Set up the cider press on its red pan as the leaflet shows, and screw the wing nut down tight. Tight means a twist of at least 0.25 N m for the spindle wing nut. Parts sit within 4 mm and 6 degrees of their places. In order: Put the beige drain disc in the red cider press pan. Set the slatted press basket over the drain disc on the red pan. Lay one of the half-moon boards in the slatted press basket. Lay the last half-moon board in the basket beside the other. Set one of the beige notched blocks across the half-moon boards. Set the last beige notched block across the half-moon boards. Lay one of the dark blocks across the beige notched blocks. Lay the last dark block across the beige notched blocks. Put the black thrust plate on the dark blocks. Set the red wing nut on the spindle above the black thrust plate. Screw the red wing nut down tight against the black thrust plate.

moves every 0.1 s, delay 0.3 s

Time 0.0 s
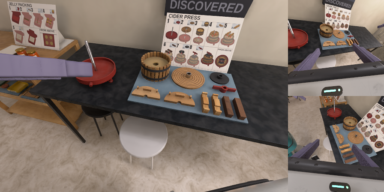C548 R598536308432562541558511581128e637525213 L466538304559550563581459458128e377556239 E489548

hold
B500500498
B500500491
B500500482
B500500473
B500500465
R501500499 L501500500 B500500457
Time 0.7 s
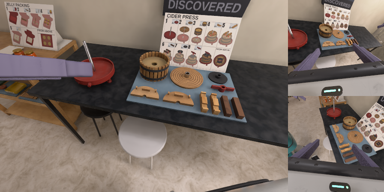C548 R598536308433562541558510581128e638525214 L466538304559550563581459458128e377556238 E489548

B500500450
B500500443
B500500437
B500500432
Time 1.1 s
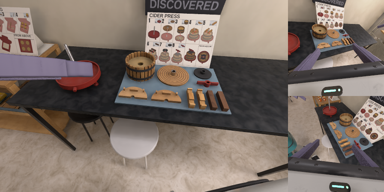C548 R598536308433562541558510581128e637525215 L466538304559550563581459458128e377556236 E489548

B500500427
B500500423
B500500421
B500500420
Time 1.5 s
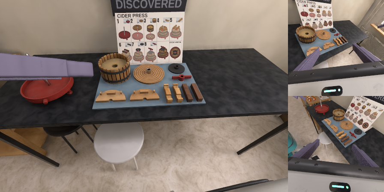C548 R599536308432562541558510581128e637525216 L466538304559550563581459458128e377556235 E489548

R500500499 L500500500 B500500419
B500500419
B500500420
B500500423
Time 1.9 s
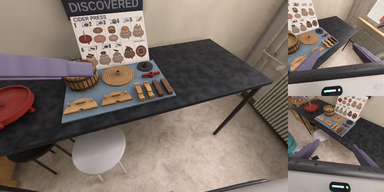C548 R598536308432561541558510581128e637525212 L466538304559550563581459458128e377556239 E489548

B500500426
R500500501 B500500430
B500500435
B500500442
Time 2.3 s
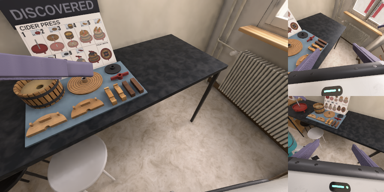C548 R599536308432561541558510581128e637525216 L466538304559550563581459458128e377556235 E489548

B500500448
B500500455
B500500463
R499500500 B500500471
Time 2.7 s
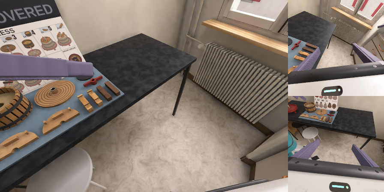C548 R599536308432561541558510581128e637525215 L466538304559550563581459458128e377556236 E489548

L499500500 B500500479
R499500501 B500500488
L499500500 B502500497
B512500500
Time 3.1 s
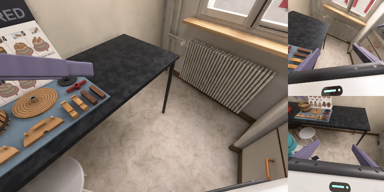C548 R598536308432561541558510581128e637525213 L466538304559550563581459458128e377556238 E489548

B527500501
B542500500
B552500500
B555500500
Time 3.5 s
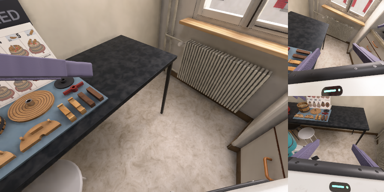C548 R598536308432561541558510581128e638525212 L466537304559550564581459458128e378556238 E489548

B553500500
B546500500
B535500500
B520500500
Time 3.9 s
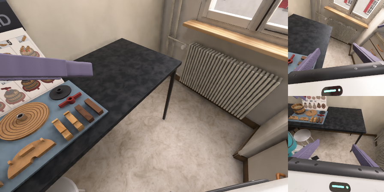C548 R598536308433562541558511581128e638525209 L466538304559550563581459458128e378556235 E489548

B505500502
B498500508
B498500517
B500500528
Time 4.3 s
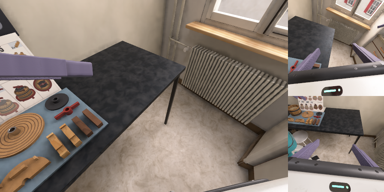C548 R598536308432562540558511581128e638525212 L466538304559551563581459458128e378556238 E489548

R499501502 B501500538
R499500501 L499500499 B501500546
B500500553
B500500561
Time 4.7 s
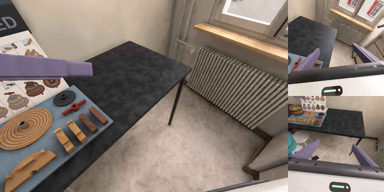C548 R598536308432562541558511581128e637525210 L466538304559550563581459458128e378556240 E489548

B500500567
R499500500 B500500572
B500500575
B500500578
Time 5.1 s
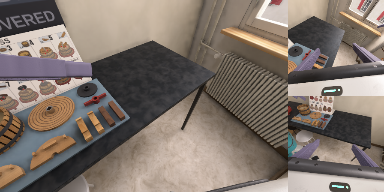C548 R598536309432562541558511581128e637525210 L466538304559550563581459458128e378556242 E489548

L499500500 B500500580
B500500580
L500500500 B500500578
B500500576
